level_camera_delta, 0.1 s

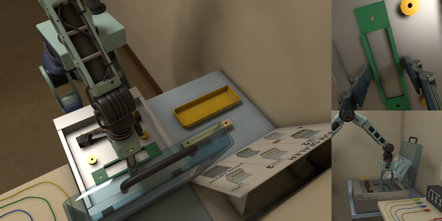R -88 681 304, 0 100 1, -51 -1 86, 62. Base. Camera 805, 3 81 58, 100 -4 0

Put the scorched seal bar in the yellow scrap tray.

B500500500
